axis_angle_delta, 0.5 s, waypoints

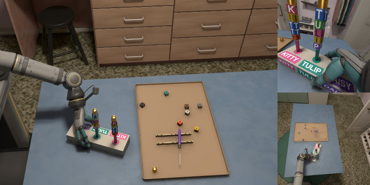R 286 563 871, 21 51 -84, 93 -37 0, 77, tips 13 -2 104, 18 89 104, 3 85 106. Base. Camera 1037 683 1852, -70 5 -71, 7 100 0

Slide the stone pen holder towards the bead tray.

position: -1.0 -2.4 4.1; rotation: 0.22 0.18 0.96 0.1; gripper: 8.1; thumb: -0.1 -0.9 -0.1; index: 0.0 -0.1 0.1; middle: 0.0 0.5 0.0
base: 0.0 0.0 0.0
